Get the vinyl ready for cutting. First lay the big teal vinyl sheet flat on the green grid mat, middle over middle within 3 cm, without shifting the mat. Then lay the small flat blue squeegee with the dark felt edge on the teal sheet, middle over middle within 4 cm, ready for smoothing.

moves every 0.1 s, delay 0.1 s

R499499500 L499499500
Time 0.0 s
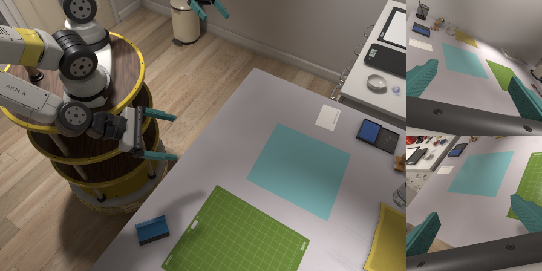C556 R477672364584552517506523403110e348589369 L510669508554519418424470442110e427582551

Re504496501
Re508491504
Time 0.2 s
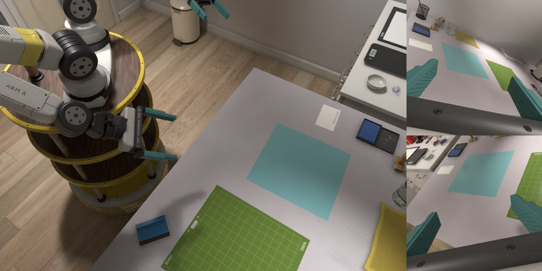C556 R477672364584552517506523403110e349588370 L510669508554519418424470442110e427582551

Re513486506
Re516484508
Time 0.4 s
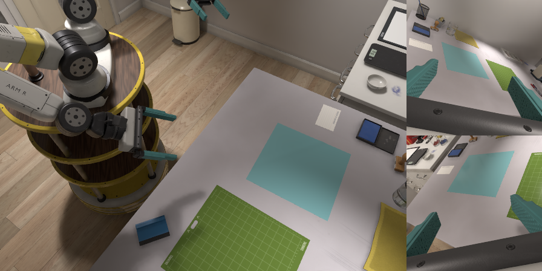C556 R477672364584552517506523403110e350587370 L510669508554519418424470442110e427582551

Re518483509
R499500501e521481510
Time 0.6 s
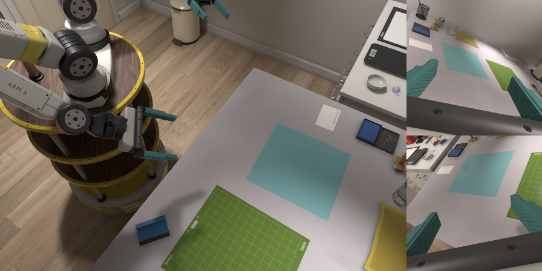C556 R477672364584552517506523403110e353583372 L510669508554519418424470442110e427582551

Re524480511
Re527480512
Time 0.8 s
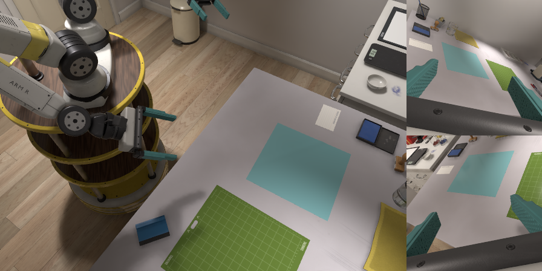C556 R477672364584552517506523403110e357579375 L510669508554519418424470442110e427582551

R499500501500500500460e528482512 L499500499
R500502502502501500460e517491504 L502503491501499500500
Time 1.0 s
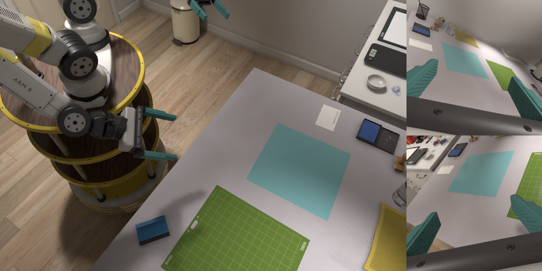C556 R477672364584552517506523403110e366572379 L510669508555519418424470442110e427582551

R502506504504503500460e504503494 L506508481502499501500
R504512506506505501500e496511485 L510512469504498501500
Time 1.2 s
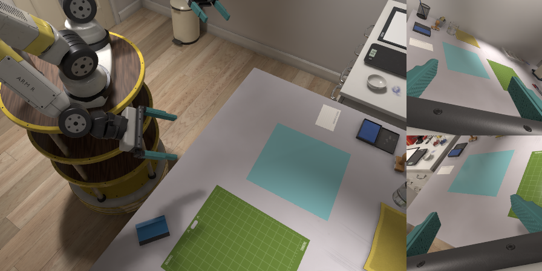C556 R478673365584552517503526403095e367573378 L512671504555520419425470441110e429582549

R506516510508506502460 L514516460506497502500
R507518511510507502462 L515518454506497502500
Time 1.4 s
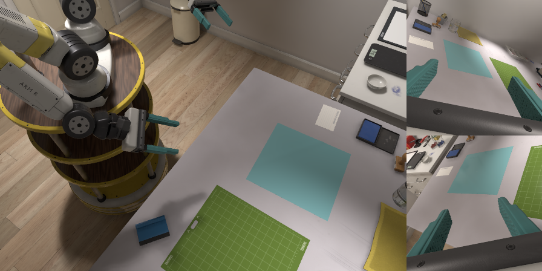C556 R480677367584552516499531405055e366576374 L515674495556524421426472439110e432582546

R508520512511508502500 L515520453506497502500
R509521510511508502500 L516520454506497502500
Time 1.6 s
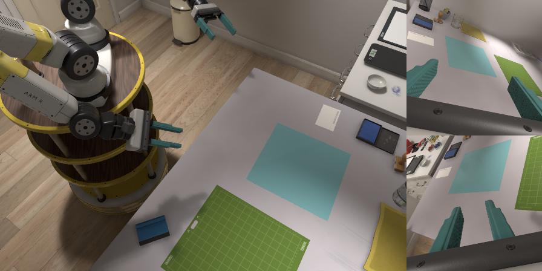C556 R481680369584552515494537407036e365579370 L518678487557528423427473437110e434583543

R510522508512508502500 L516519453506497502500
R512521507512508503500 L516519453506496502500
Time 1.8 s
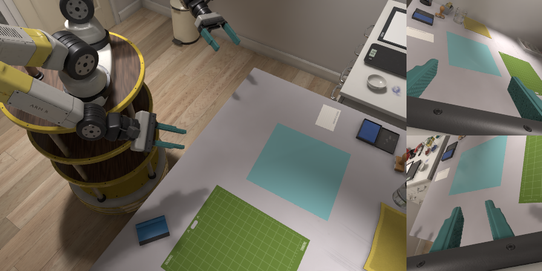C556 R484687371584552515486547413036e365588361 L523683474558533426430475433110e440585536

R512521506511508503500 L516519454507496502500
R512520507511508502500 L516519454507497502500
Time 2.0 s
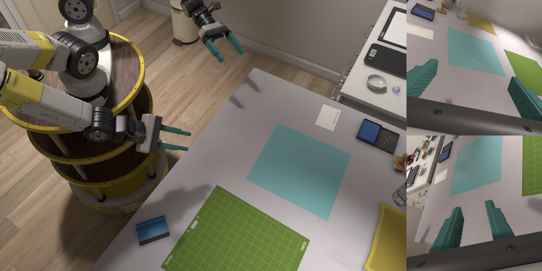C556 R487692373584553515480554418036e373589358 L527688464560538429432477430110e444587529

R512520508511508502500 L516519454506497502500
R512521509511508502500 L515519454506496502500
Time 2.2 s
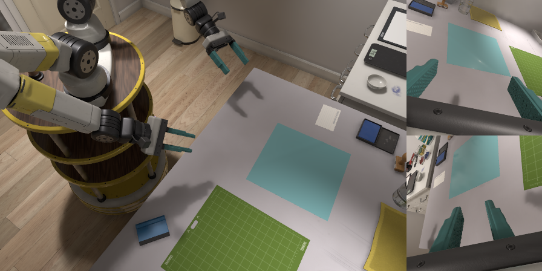C556 R489695374584553514476559423036e376590356 L531691456560541432433479429110e447588525

R511521510511508502500e528515485 L515519454506496502500
R510520511511508503500e529514487 L515519454506497502500
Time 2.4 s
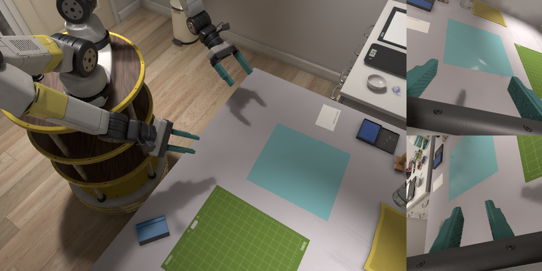C556 R493701377584553514469566432036e385595351 L536697443561546436436482425110e452592512

R510520513511508503500e530515488 L516519455506497502500
R510521514511508502500e529518488 L516518455506496502500
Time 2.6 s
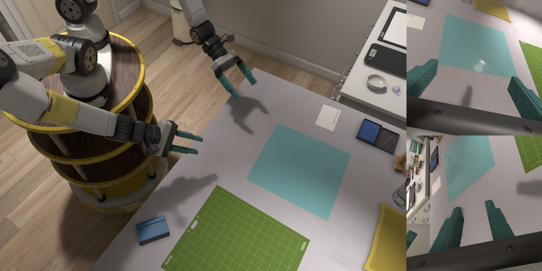C556 R495705379583554513464570438036e389596350 L538700435561549438437483424110e454594507

R509521514511508502500e527521488 L516518454507496502500
R508520515511508503500 L516518454507496502500e499520441
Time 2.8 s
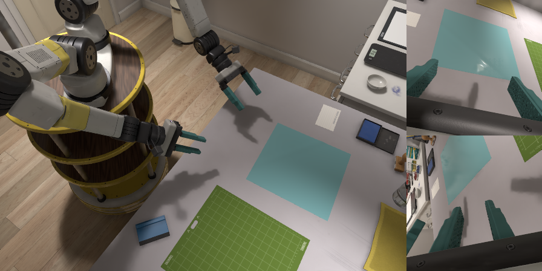C556 R497711383583554513458575449036e398603346 L544706422562555444440486421110e456599491

R507519517511508503500 L516519455506496502500e494523436
R507519518511508502500 L516518454506497502500e491528436
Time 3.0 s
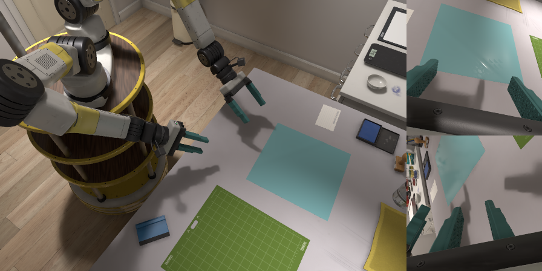C556 R499715385582555512455578456036e400605345 L547709415562557447442488419110e456601484

R506520519511508502500 L516518454506497501500e490533442
R505520519512508502500 L516520456506496501500e493540452
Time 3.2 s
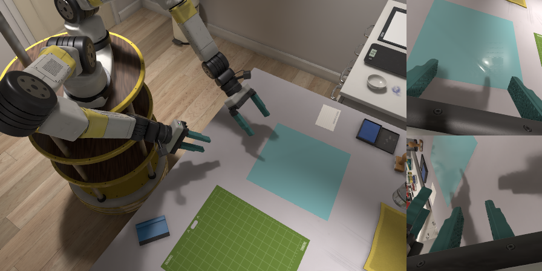C556 R500719389582556512451580466036e405610343 L551714404562561451444491418110e455607471

R505519520511508502500 L517523458507496502500e499547464
R507516516510507502500 L517527464507496502500
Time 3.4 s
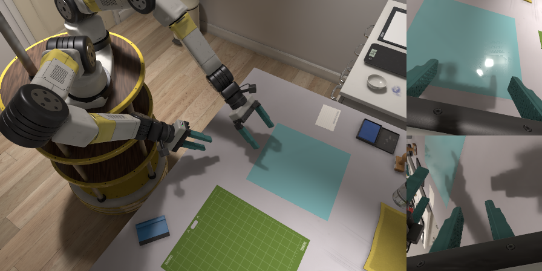C556 R502725394582556512447582479036e412620340 L555721392562566457446495416110e454621457

R508514512509506502500 L517530473506496501500
R507510507506505502500 L513527487504497500500
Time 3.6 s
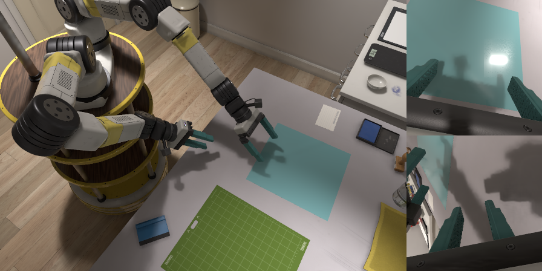C556 R503728396581557512445582485036e414623339 L558726386562568461448497414110e455627455

R505506505504503501500 L508520496502498500500
L504510500
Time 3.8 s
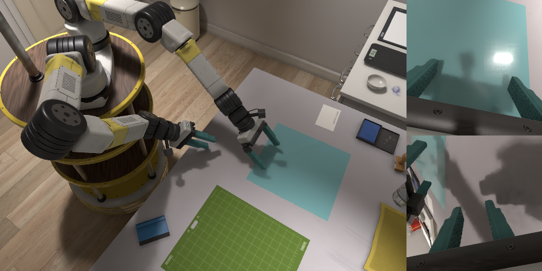C556 R505730398581557512443582490036e416627339 L561732384562569464450500414110e457638454

hold
hold
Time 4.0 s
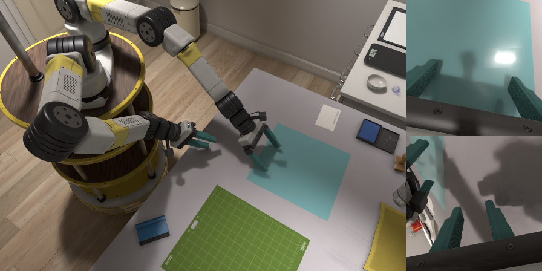C556 R505730398581557512443582492036e417628339 L561734383562570464450500413110e458642455

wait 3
L498498501
R499498501 L497497502
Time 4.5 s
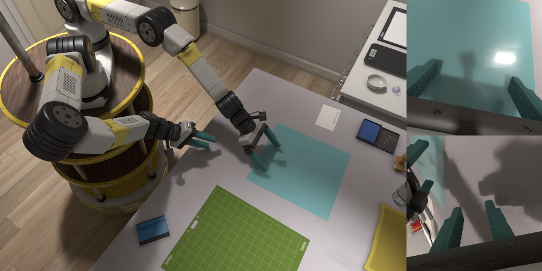C556 R505730398581557512443582492036e417628339 L562733384562569464450500413110e458642455

hold
hold
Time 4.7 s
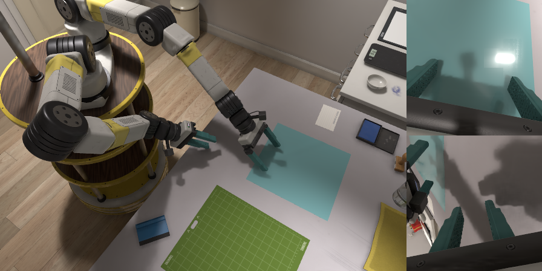C556 R505730398581557512443582492036e417628339 L561733384562569464450500413110e458641454

hold
L499502501
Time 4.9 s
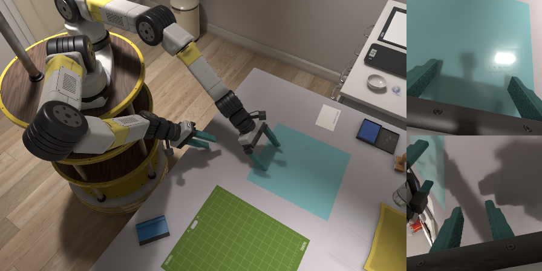C556 R505730398581557512443582492036e417628339 L561733384562569464450500413110e458641454

L500509500
L501514499
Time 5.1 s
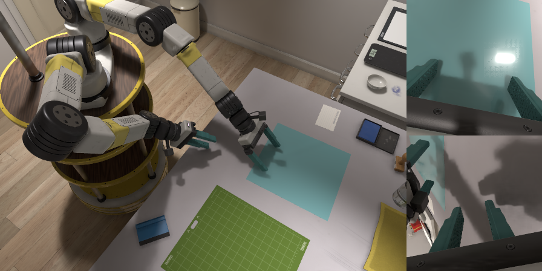C556 R505730398581557512443582492036e417628339 L561734384562569464450500413110e458641454

L502514498
L501511499
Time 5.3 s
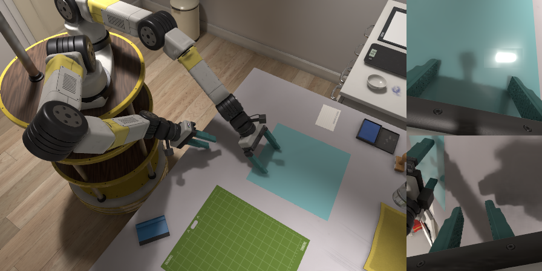C556 R505730398581557512443582492036e417628339 L562738383562569464450500413110e458646454

L499510500
L498509501
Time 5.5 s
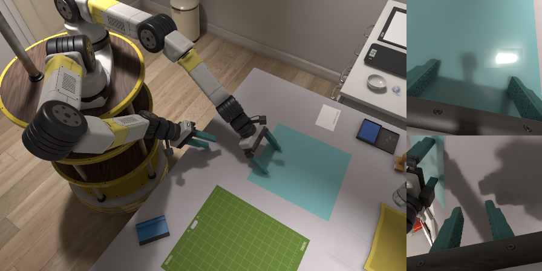C556 R505730398581557512443582492036e417628339 L563738383563569464451500413110e458648454

hold
L497508502
R499499501
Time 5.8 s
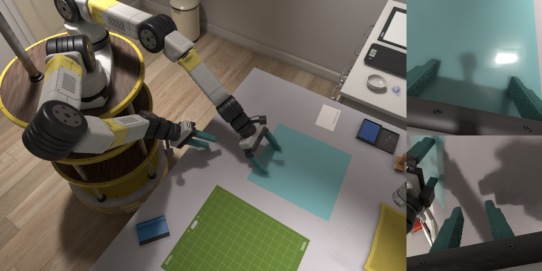C556 R505730398581557512443582492036e417628339 L563738383563569464450500413110e458648454

L494508503501500502500
L488508505503500505500
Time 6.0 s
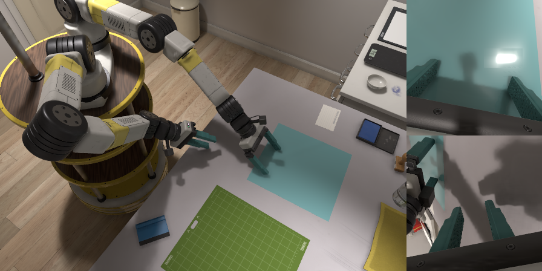C556 R505730398581557512443582492036e417628339 L563738383563569464450500413110e458648454

L480510508505499509500
L472512511507497513500
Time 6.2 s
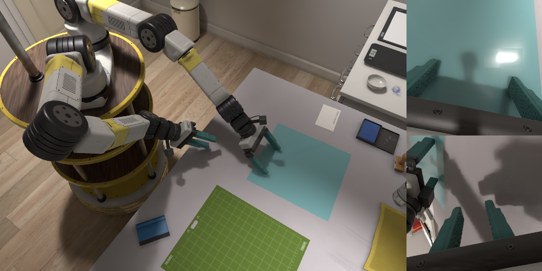C556 R505730398581557512443582492036e417628339 L562738383562570465451500413110e458647455

L467514512509496515500
L464515513509495517500
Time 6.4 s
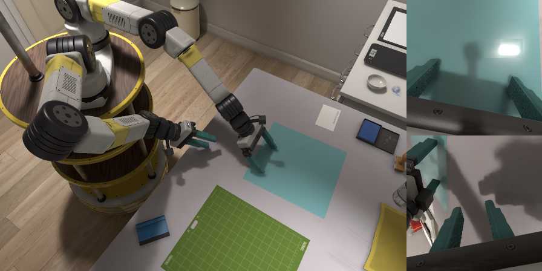C556 R505730398581557512443582492036e417628339 L556738385556578471453500412110e459643456

L463516514508494517500
L462515514508493517500
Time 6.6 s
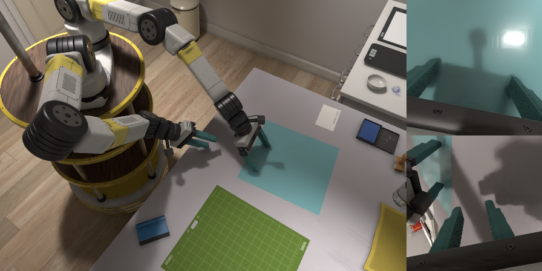C556 R505730398581557512443582492036e417628339 L551738387549584477457500410110e459641456

L462514514508492518500
L462513515508491519500
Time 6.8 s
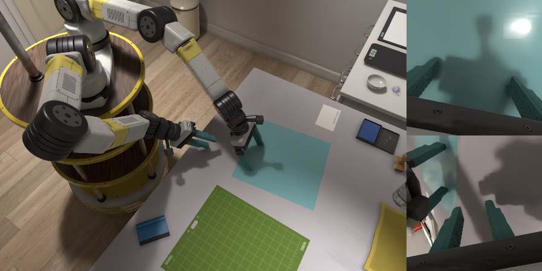C556 R505730398581557512443582492036e417628339 L546738388543588482460500408110e459641456

L463511515507490519500
L463509514506490518500
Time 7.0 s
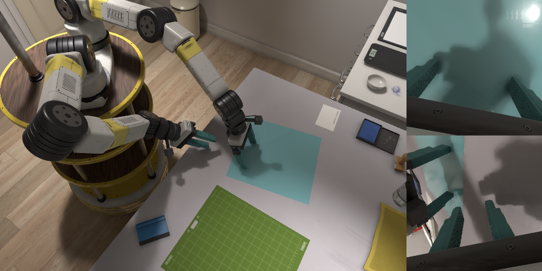C556 R505730398581557512443582492036e417628339 L540739391533594488466500406110e458641455

L466507513505490517500
L473505511503491514500
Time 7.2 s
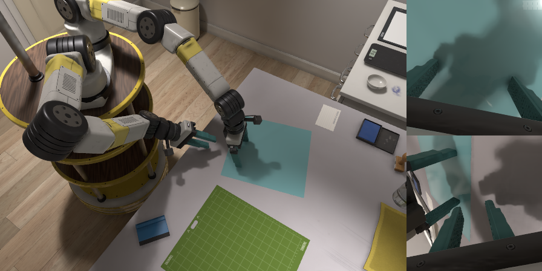C556 R505730398581557512443582492036e417628339 L531739393520598495475500403110e458643455

L481504508502494510490
L488504505501497505490
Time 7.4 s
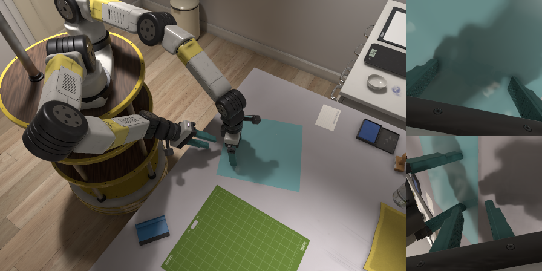C556 R505730398581557512443582492036e417628339 L528739395513599497480500402110e458644455

L493504503500499502490
L495505502
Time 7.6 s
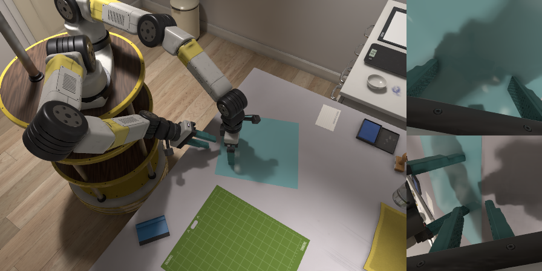C556 R505730398581557512443582492036e417628339 L526739395510600498482500402110e458645454

L495506501500500501490
L495507501500500501490
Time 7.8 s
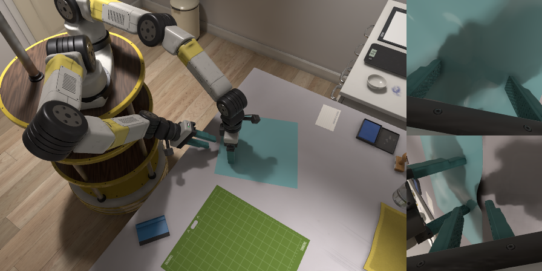C556 R505730398581557512443582492036e417628339 L526739396509600499483500402101e458645454

L495508501500500501490
L495508501500500500490
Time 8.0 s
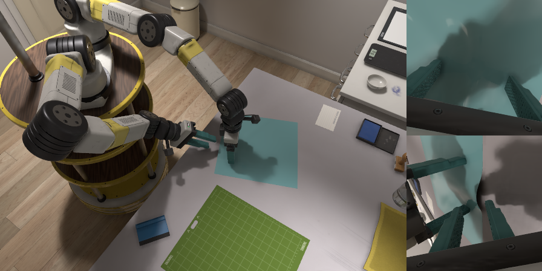C556 R505730398581557512443582492036e417628339 L526739396509600499483500402101e458645455

hold
L496508502500500501490
